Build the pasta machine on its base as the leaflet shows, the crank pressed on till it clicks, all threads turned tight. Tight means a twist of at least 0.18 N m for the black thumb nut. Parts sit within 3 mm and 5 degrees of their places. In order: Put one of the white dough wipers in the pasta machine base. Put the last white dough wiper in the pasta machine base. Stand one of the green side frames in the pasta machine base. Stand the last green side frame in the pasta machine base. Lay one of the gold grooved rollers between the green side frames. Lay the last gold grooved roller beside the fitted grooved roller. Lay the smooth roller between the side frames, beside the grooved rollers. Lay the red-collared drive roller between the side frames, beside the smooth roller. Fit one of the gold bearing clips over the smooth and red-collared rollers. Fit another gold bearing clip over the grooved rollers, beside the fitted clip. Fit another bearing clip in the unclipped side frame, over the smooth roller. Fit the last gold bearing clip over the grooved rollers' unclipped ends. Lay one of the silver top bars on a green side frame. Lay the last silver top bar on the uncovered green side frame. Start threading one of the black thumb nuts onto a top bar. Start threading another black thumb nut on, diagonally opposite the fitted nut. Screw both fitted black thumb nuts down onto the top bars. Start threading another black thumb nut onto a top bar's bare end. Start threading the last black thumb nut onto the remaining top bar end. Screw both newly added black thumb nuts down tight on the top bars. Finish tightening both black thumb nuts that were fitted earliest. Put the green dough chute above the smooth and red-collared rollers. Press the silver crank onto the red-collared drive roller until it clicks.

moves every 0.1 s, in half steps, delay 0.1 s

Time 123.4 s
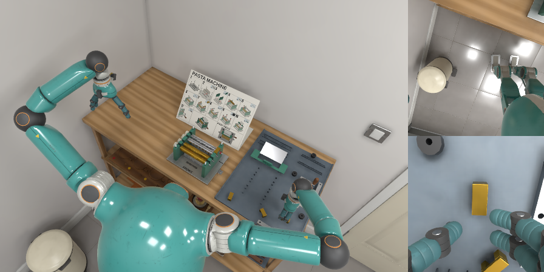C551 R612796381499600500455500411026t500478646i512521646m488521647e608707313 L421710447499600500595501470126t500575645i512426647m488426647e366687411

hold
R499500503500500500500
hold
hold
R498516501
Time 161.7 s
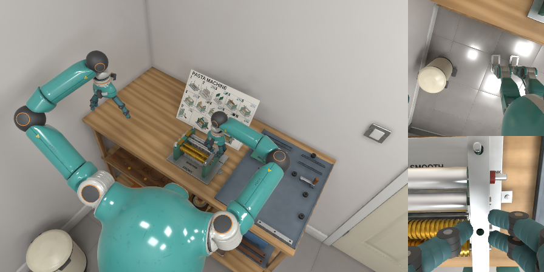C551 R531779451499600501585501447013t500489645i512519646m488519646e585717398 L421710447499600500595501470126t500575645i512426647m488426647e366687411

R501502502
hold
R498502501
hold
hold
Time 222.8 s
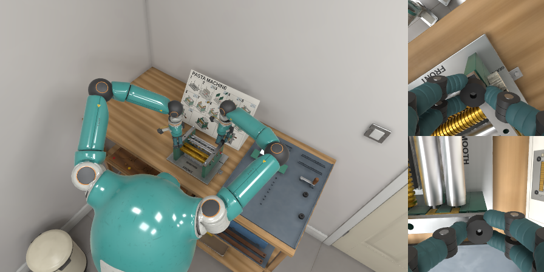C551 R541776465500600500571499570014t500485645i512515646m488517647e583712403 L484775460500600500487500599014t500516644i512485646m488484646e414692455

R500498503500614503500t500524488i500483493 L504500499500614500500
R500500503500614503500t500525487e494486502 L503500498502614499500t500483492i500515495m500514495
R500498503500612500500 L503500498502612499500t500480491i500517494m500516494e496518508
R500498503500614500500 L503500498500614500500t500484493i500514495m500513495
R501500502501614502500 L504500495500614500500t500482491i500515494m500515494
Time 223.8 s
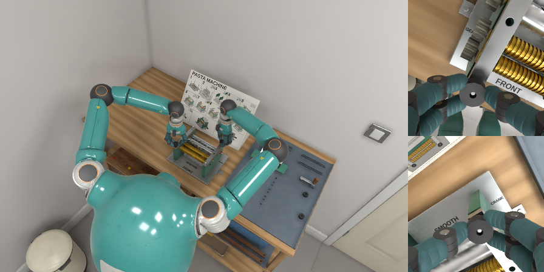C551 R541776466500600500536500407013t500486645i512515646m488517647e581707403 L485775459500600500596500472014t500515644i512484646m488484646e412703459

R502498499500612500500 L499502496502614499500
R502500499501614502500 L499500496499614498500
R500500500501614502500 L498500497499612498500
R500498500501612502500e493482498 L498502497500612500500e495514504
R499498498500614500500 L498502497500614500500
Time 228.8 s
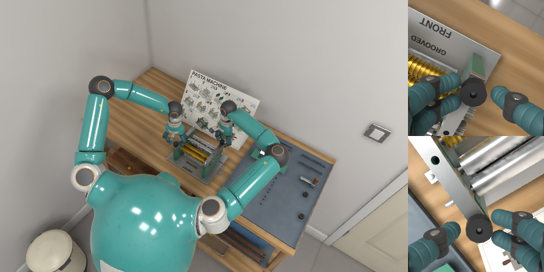C551 R542776465500600500454500589029t500476646i512522646m488523647e584715403 L484775459500600501401500517028t500523645i512478646m488478646e418683449

R497496500500502500500t500505500i500495500m500495500 L500498500500502500500
R497498500500504500500t500505500i500495500m500494500 L500498500500504500500t500496500i500505500m500504500
R497500500500510500500t500505500i500495500m500499499 L500500500500510500500t500496501i500501500m500504501
R497500500500546500500t500501500i500495500 L500500500500544500500
R497500500500586500500t500502499i500499500m500497499 L500500503500582500500t500499500i500502499m500499500
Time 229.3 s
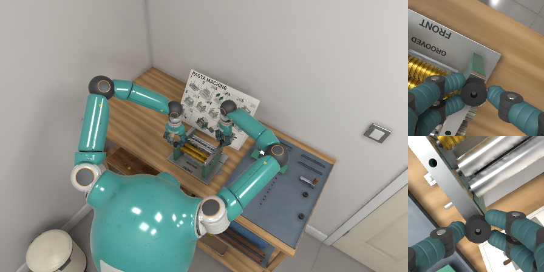C551 R541776465500600500458500591018t500482646i512516647m488518647e584715403 L484775459500600501402500521019t500518645i512482647m488483646e418683449

R497500500501606502500t500511495i500494497m500488496 L500502503500602500500t500491496i500509497m500506497
R498500501501612502500t500519491i500489495m500483494e497486500 L501502502500608500500t500484492i500514495m500512495e491524514
R498500501500612503500t500519491i500488495m500483494 L503500500500608500500t500483492i500516495m500514495
R497498500498614501500t500519492i500488495m500483494 L503500500500608500500t500483492i500516494m500514495
R496498501500614500500 L503500500500610500500t500482492
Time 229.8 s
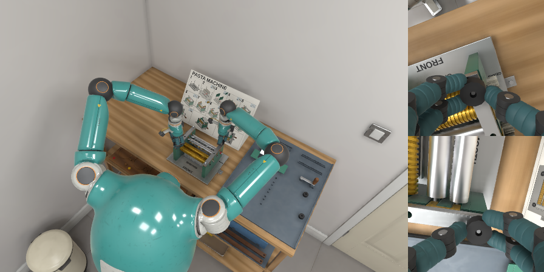C551 R541776465500600500555500584014t500484645i512514646m488517646e583713403 L484775460500600500463500593014t500516645i512484646m488485646e414691454

R497498502500614500500t500520491i500486494m500481493 L503500500502610499500
R498498501501614502500t500522489i500484493m500479491e496486501 L502500499502610499500t500482491i500516494m500514494
R498498501500614503500t500524487i500482492m500477490 L503500498502608499500t500479490i500518493m500516494e499518508
R498498501500614503500 L503500498500608500500m500516493
R498498501501612502500m500477491 L503500498500610500500t500478489i500519492m500517493
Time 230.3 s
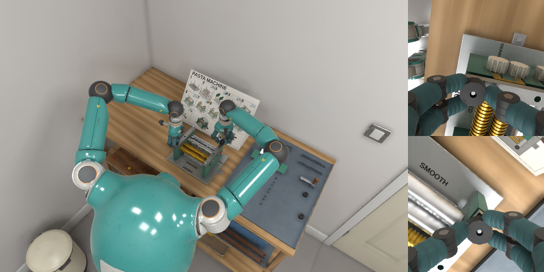C551 R541776466500600500600500504014t500485645i512514646m488517646e582711404 L485775460500600500550500587014t500515645i512484646m488485646e413696457

R498498501501614502500 L502500496502610499500t500477488i500520491m500518492
R498498501500614503500e493484500 L502500496502610499500e498516507
R498498501500614503500 L502500496502610499500i500521492
R497498500501612502500 L502500496500608500500
R497498500501614502500 L500500497500610500500
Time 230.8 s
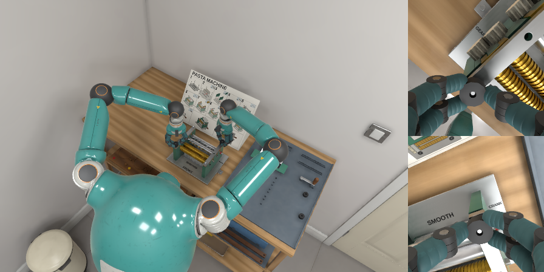C551 R541776466500600500554500416014t500485645i512514646m488517647e581707403 L485775459500600500600500504013t500515645i512484646m488485646e412701459

R496498501501614502500 L499500496499610498500e496514505
R496498501501614502500 L499500496499610498500
R496498501501614502500e493484500 L499500496499610498500
R496498501501612502500 L499500496499610498500
R496498501501614502500 L499500496499610498500
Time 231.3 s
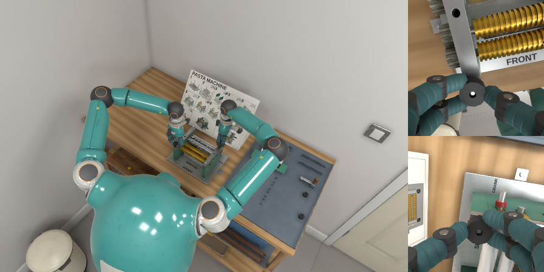C551 R542776466501600500454500411013t500485645i512514646m488517647e580705403 L485775459499600500557501418013t500515644i512484646m488485646e411706461

R496498501501612502500e493480498 L500500497499610498500e495514504
R496498501501612502500 L499500498499610498500
R496498501501614502500 L499500498500610500500
R496498501501614502500 L499502498500610500500
R497498502501614502500 L499502498500610500500e497512502
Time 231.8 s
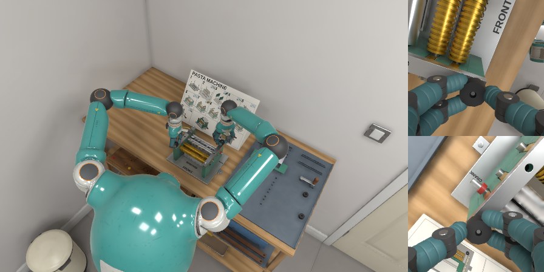C551 R542777465500600500400500495013t500484645i512513645m488516646e578700402 L484775459500600501461501408013t500515644i512484646m488485646e409711462

R497498502500606500500 L499500498499610498500
R497498502502568499500 L499502498498610501500
L499502498498604501500
R500498503501504502500 L500502497498564501500
L500500497500524500500
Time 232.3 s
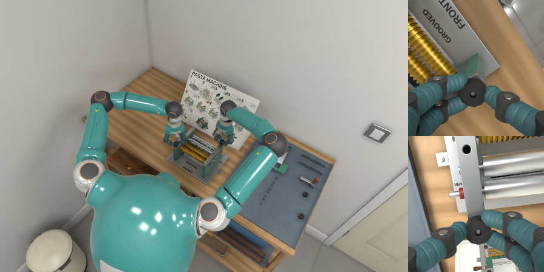C551 R542777465500600500421500562013t500484645i512513645m488516646e577697402 L484775459500600500402500482013t500515645i512484646m488485646e409715463

hold
hold
Rt500513495i500492497m500489496 Lt500488495i500511496m500510497
R500498503500490500500t500499500i500499500m500499500 L499502496498490501500t500501500i500501500m500501500
R501498504502452499500t500499500i500501500m500501500 L499502496498454501500t500501500i500499500m500499500e503488498
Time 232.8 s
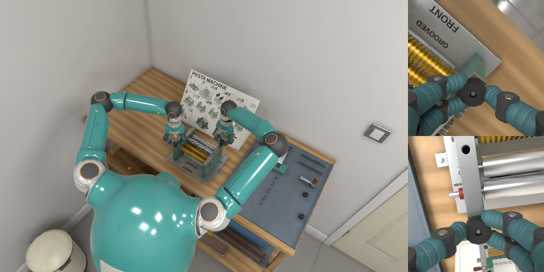C551 R542776465500600500420500561015t500483645i512514646m488517647e577698402 L484775459501600501400501490015t500516645i512484647m488484646e408715463

R501500504502410499500t500498500i500503500m500503500e502508503 L501502494498416501500t500502500i500497500m500497500
R501500504500390497500t500498500i500504500m500504500 L501502494498396501500t500503500i500496500m500497500
R501500504499386498500t500496500i500505500m500505500 L500502497498390501500t500505500i500494500m500496500
R500500503500388500500t500496500i500506500 L502500499500390500500t500505500m500496500e504482495
R500500503500388500500 L502500499500390500500
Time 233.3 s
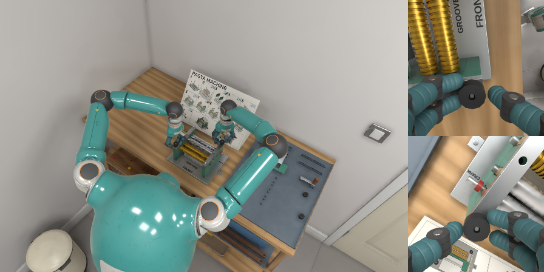C551 R542776466500600500402500482025t500478646i512519646m488521647e578700403 L484776458500600500437500422025t500521645i512479647m488479647e409712462

R498498501502386499500t500499500i500502500 L503498498500390500500i500499500m500499500
R498502501500386497500 L503500500498390501500
R497500502500386497500 L504498502500392500500e506480495
R497500502499386498500 L503500500500392500500
R497500500500386500500e502508503 L503500500500390500500
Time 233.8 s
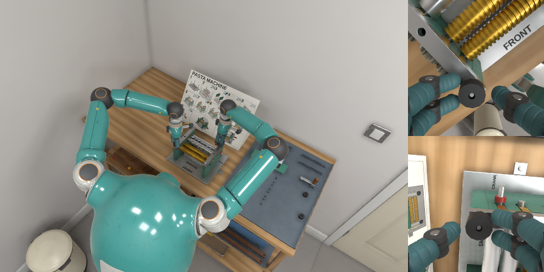C551 R541776466500600500466500406029t500476646i512522646m488522647e580705403 L485775458500600500532500405030t500524645i512477647m488477647e410708461

R497500500500388500500 L502500503500390500500
R497500500500388500500 L502498503500392500500e505480494
R497500500502386499500 L501498502500390500500
R498500497502386499500 L501500502500392500500
R498502497499386498500 L500502503498392501500
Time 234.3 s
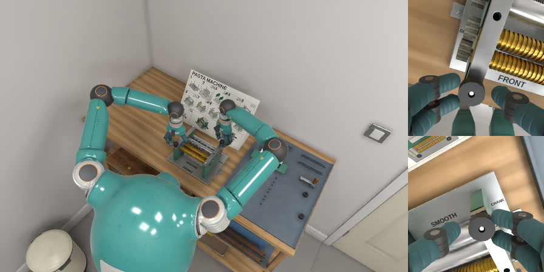C551 R540776466500600501573500431029t500476646i512522646m488523647e581709404 L485776459500600500599500487030t500524645i512477647m488477647e412703460

R499500498499388498500 L501500504500392500500e504478492
R499500498502388499500e503504498 L498500504500390500500
R500500497502388499500 L497500502500390500500
R502500496500388500500 L498498501500392500500
R502502496499386498500 L498500501500392500500
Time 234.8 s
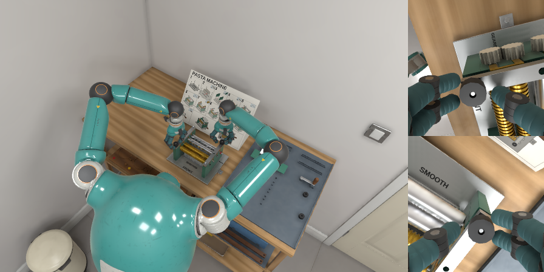C551 R540776465500600500596500527029t500476646i512522646m488523647e582712403 L485775460500600500564500577030t500524645i512477647m488477647e413697457

R502500499499386498500 L497500502498390501500e504476489
R502498499500386500500 L497500502500390500500
R500500497500386500500e505504496 L497500500500392500500
R503500498502386499500 L496500498499392498500
R503500500502386499500 L497500500500390500500
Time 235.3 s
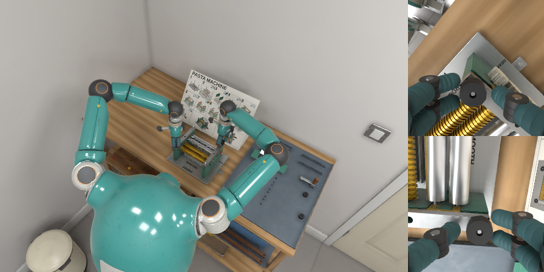C551 R541777465500600500534500594029t500476646i512522646m488523647e583714403 L484776460500600500480500598030t500524645i512477647m488477647e414692455

R503500500499386498500 L497498500500390500500e514470482
R503500500499394498500 L499498498500390500500
R503500500500434500500 L499498498500392500500
R502502499500476500500 L498502497497398500500
L499500498499434498500
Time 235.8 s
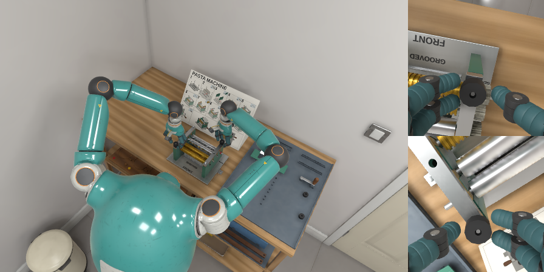C551 R541777465500600500455500589029t500476646i512522646m488523647e584716403 L483776459500600500404500527030t500524645i512477647m488477647e417684450

L500500500500476500500
R498500501500500500500
hold
R500500500t500505500i500497501m500495500 Lt500497500i500504500m500504500
Ri500496501 L500498500500502500500t500496500i500505500m500505500
R502500499500502500500t500505500i500495500m500495500 Li500505500m500505500
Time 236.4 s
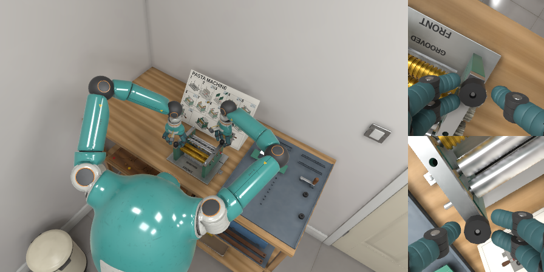C551 R541776465500600500455500589028t500477646i512522646m488522647e584716403 L484776459500600500401500516028t500523645i512478647m488478647e417684450

Rt500505500i500494500m500494500 L502500499500502500500t500496501i500505500m500505500
R500500500500510500500t500505500i500494500m500499500 L500500500500510500500t500496501i500506500m500505500
R500500500500546500500t500500499i500494500 L500500500500546500500t500496500i500500499m500500499
R497500500500586500500t500506498i500496498m500494498 L500502503500582500500t500491496i500507497m500507497
R497500500500606500500t500515493i500490495m500486494e497486500 L500502503500602500500t500482491i500515493m500514494
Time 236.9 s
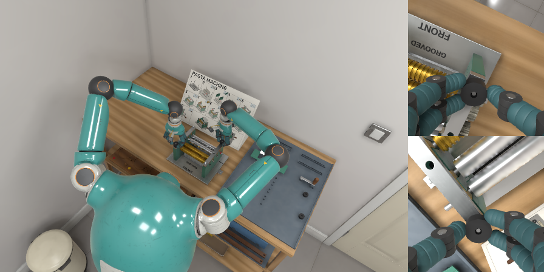C551 R541776465500600500468500595018t500482646i512516648m488519647e584716403 L484775459500600500405500531019t500519646i512482647m488483647e417685450

R498500501501612502500t500523489i500484493m500479492 L502500503500608500500t500476487i500521491m500521492
R498500501501614502500t500521490i500485494m500481493 L503500500502610499500e492522513
R498498501498614501500 L503498500502608499500i500520492
R498498501498614501500t500521490i500485494m500482493e494488502 L503498500500610500500
R497500502501614502500i500485493m500481492 L504500499500610500500
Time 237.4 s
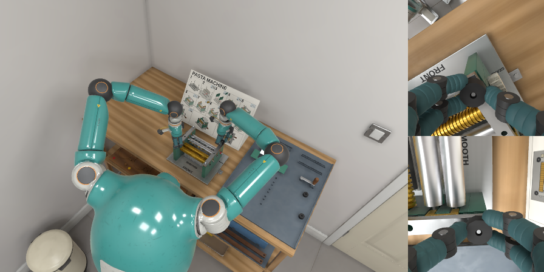C551 R541777465500600500563500577014t500485645i512514646m488517647e583713403 L484776460500600500472500596014t500515644i512485646m488485646e414691455

R498500501501614502500t500523489i500483493m500480492 L504500499502610499500
R498498501501614502500 L504500499502610499500
R498500501498614501500t500524488i500482492m500478491e493486500 L503500498502608499500e499518508
R498500501500614503500 L505500496502610499500
R498498501500614503500 L504500495500610500500
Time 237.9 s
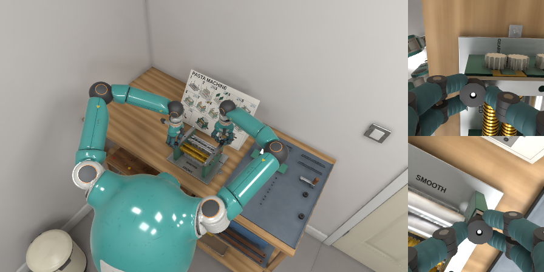C551 R541777466500600500599500484013t500485645i512514646m488517647e582711404 L485776460500600500566500575013t500515644i512484646m488485646e412698458

R498500501500612503500 L504500495500610500500
R498500501500612500500e493484500 L504500495502610499500e499514506
R498498501500614500500 L501500494502610499500
R498498501501614502500 L501500494500610500500
R498500501501614502500 L501500494499610498500
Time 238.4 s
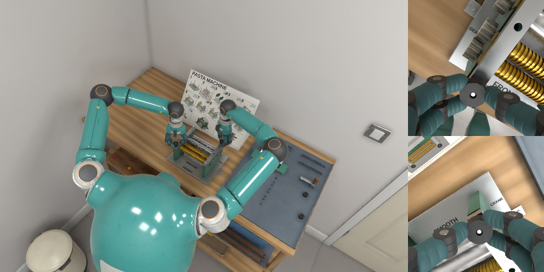C551 R542777466501600500525500403013t500485645i512514646m488517647e580707403 L485776459500600501597501474013t500515644i512484646m488485646e412704460

R498498501501614502500 L501500494499610498500
R498498501501614502500e495482496 L499500496499610498500e495512504
R498500501501614502500 L499500496500610500500
R498500501501614502500 L499500496499610498500
R498498501501612502500 L499500496499610498500
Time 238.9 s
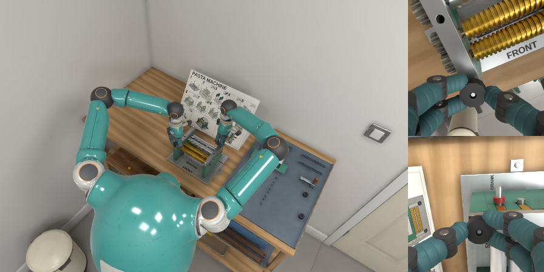C551 R542777466500600500436500423013t500485645i512514646m488517647e579704403 L485776459499600501539501408013t500515644i512484646m488485646e411707461

R498498501501612502500 L498500497499610498500e495512504
R497500500503614500500e490476497 L498500497500610500500
R497500500503614500500 L498500497500610500500
R497500502501614502500 L499500498500610500500
R498500501500606503500 L499500498498610501500
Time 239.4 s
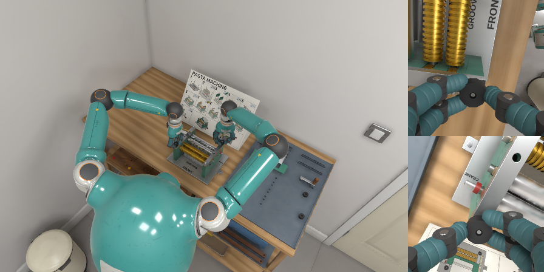C551 R542777465500600500403500526013t500485645i512514646m488517647e578699402 L484776459500600501435501424013t500515644i512484646m488485646e409712462

R498498501500566500500 L499500498498610501500e500512503
R500500503500524500500 L499500498498602501500
R500500503500504500500 L499500498500564500500
L499500498498526501500
hold
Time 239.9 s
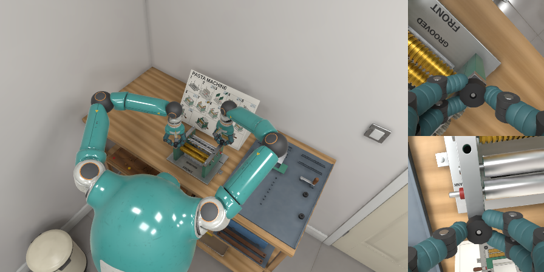C551 R542777465500600500422500562013t500485645i512514646m488517647e577698402 L484776459500600501400501492013t500515644i512484646m488485646e409715463

hold
Rt500518491i500486494m500484493 L500500497500498500500t500483492i500515494m500515494
Rt500506497i500495498m500494498 Lt500494498i500505499m500505499
Rt500499500i500501500m500501500 Lt500501500i500499500m500499500
R500500503500502500500t500499500i500502500m500502500 L499500498498502501500t500502500i500498500m500498500
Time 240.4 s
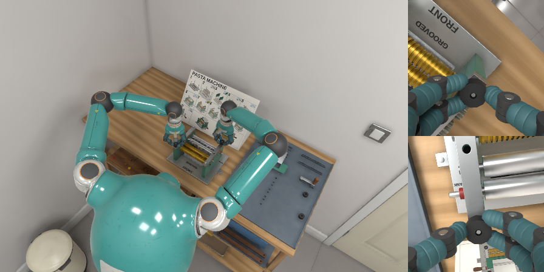C551 R542777465500600500421500562015t500483645i512514646m488517647e577697402 L484776459501600501400501493015t500516645i512484646m488484646e409715463

Rt500498500i500504500m500503500 L499502498t500503500i500497500m500497500
R501494502500498500500t500497500i500504500m500504500 L500496497500498500500t500503500i500496500m500496500
R500470500t500494500i500508500m500506500 L499470498t500505500i500495500m500494500
R505444496502496499500m500504500 L497444500500490500500m500494500
R529448486502484499500i500504500 L480448500500458500500t500503501m500497500e482462489
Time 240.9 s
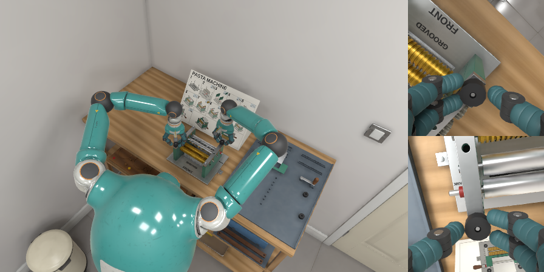C551 R542774465500600500422500562025t500479645i512520646m488522647e577697402 L483773459500600500400500493025t500521645i512479646m488479647e409714463

R560472470500468500500 L463468501498422501500t500502501e464466489
R580502460500456500500 L456486501498402501500e454476489
R589522455499450498500 L456496501500398500500t500501500m500501500e454484489
R593528454499450498500 L454496502500396500500e454482485
R594532452499450498500 L453498501498394501500e454482485
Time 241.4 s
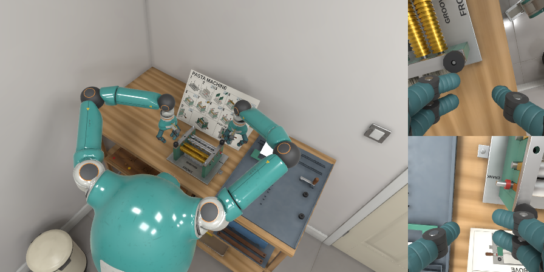C551 R560770456500600501405500532031t500476645i512524646m488524647e589698386 L473765459500600501433501425031t500524646i512477646m488476647e397706459

R592532453500448500500 L453496501498396501500e455482484
R592534453500448500500 L452498499498396501500e455488484
R593530454500448500500 L454496499500396500500e454484479
R592530453499448498500 L453498501500396500500e456484478
R592530453500448497500 L453498501498396501500e458484477
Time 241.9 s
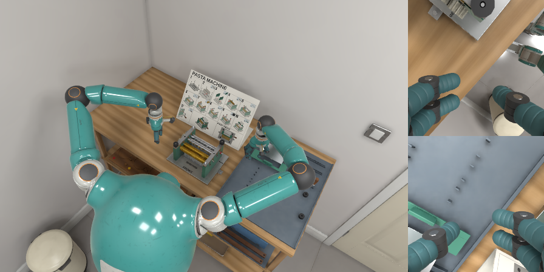C551 R585778443499600500401499485031t500476645i512524646m488524647e598704370 L461764459500600500523500403031t500525646i512477646m488477647e385701454

R592532453499450498500 L453500501498396501500
R593528454500450500500 L454494502501396502500
R591532454499448498500 L454498502498398501500
R592532453500448497500 L453498501498396501500e458488471
R593530454500448497500 L453498501500396500500
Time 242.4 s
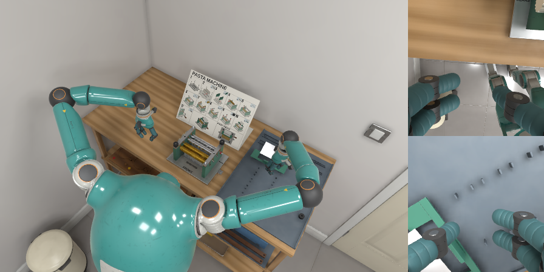C551 R610787431500600500419500441031t500476645i512524646m488524647e602709358 L448764459500600500593500463031t500525646i512477646m488477647e373699447

R592530453500448500500 L454498499500398500500
R591530454500448500500 L456498501498398501500
R593532454500448497500e504510492 L454498502498396501500
R592530456500450497500 L453498501498394501500
R580526460500454500500 L453498501498396501500e465496467
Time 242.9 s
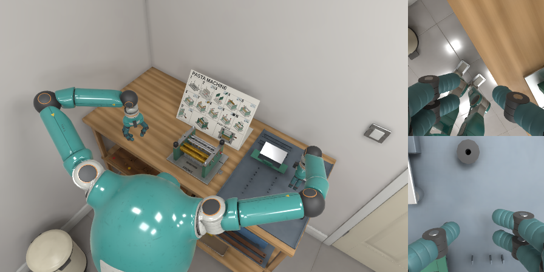C551 R632794419500600500450500413031t500476645i512524646m488524647e603712354 L437764460500600500589500546031t500525646i512477646m488477647e365698441

R563522467500462500500 L453496501498396501500
R537512482500478497500 L453496501501396502500
L453500501500396503500
L453498501498396501500
R500500500500500500500 L453498501500396500500
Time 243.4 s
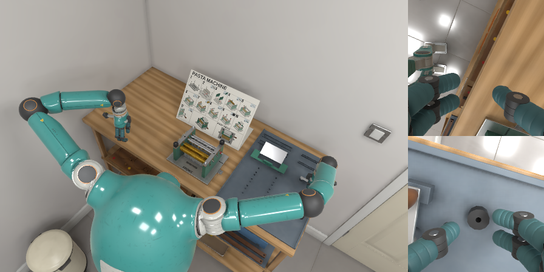C551 R646799413500600500475500403031t500476645i512524646m488524647e604715356 L423763460500600500503500600031t500525646i512477646m488477647e353700430

L454498499500396500500
R500500500 L456498501498398501500
L460498500498410501500
L468498501500428500500
L481498502500458500500
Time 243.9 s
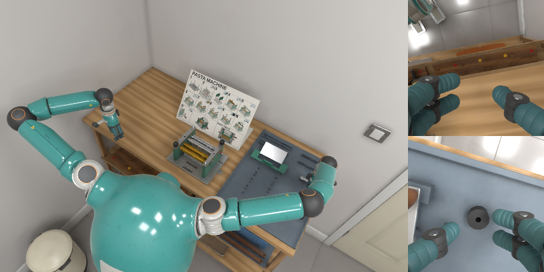C551 R646799413500600500475500403031t500476645i512524646m488524647e604715356 L412762460500600500428500570031t500525646i512477646m488477647e347702423

hold
L500500500500498500500
hold
R500502500
R499516498
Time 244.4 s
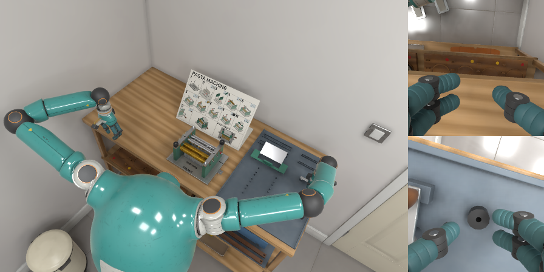C551 R646799413500600500475500403031t500476645i512524646m488524647e604715356 L410762460500600500416500555031t500525646i512477646m488477647e346703421

R499530498
R500532500
R501526502
R500514500
hold
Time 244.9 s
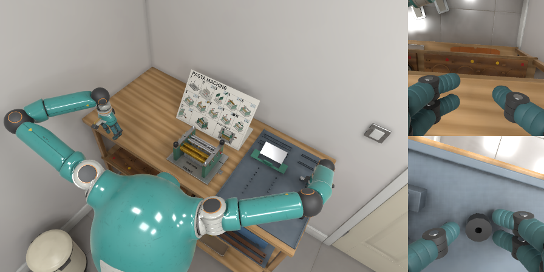C551 R646805413500600500475500403031t500476645i512524646m488524647e604717357 L410762460500600500416500555031t500525646i512477646m488477647e346703421

R500500500
hold
Rt500504500i500496500m500495500
Rt500505500
Ri500496500m500495500
Rt500505500i500496500m500494500
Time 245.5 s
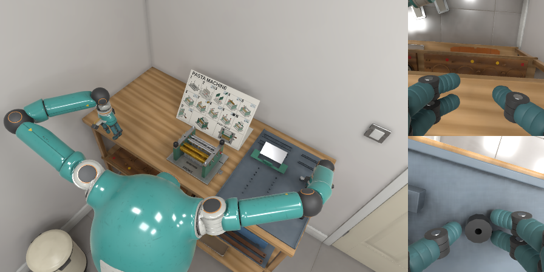C551 R646806413500600500475500403025t500478645i512521646m488521647e604718357 L410762460500600500416500555031t500525646i512477646m488477647e346703421

Rt500505500i500496500m500495500
Ri500496500m500494500
Rt500501500i500499500m500498499
Rt500509497i500494498m500493497
Rt500517492i500488495m500487494
